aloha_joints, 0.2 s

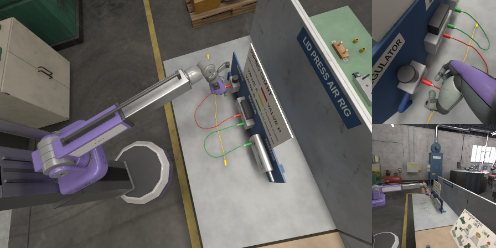R joints -3 90 292 -13 -74 122, 915 18 99, 51 38 -78, -20 -82 -53, 10, tips 17 27 105, 18 69 105, 7 34 78, -8 30 70, -18 30 62. Torso joints 691. Base. Camera 628 -397 980, 0 34 -94, 88 -44 -16
[-0.051, 1.568, 0.292, -0.220, -1.287, 2.129, 0.10, 0.017, 0.027, 0.105, 0.018, 0.069, 0.105, 0.007, 0.034, 0.078, -0.008, 0.030, 0.070, -0.018, 0.030, 0.062, 0.691, 0.000, 0.000, 0.000]

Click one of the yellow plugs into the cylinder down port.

[-0.065, 1.600, 0.258, -0.222, -1.323, 2.135, 0.11, 0.017, 0.027, 0.104, 0.018, 0.068, 0.105, 0.007, 0.036, 0.085, -0.008, 0.031, 0.073, -0.018, 0.031, 0.068, 0.691, 0.000, 0.000, 0.000]
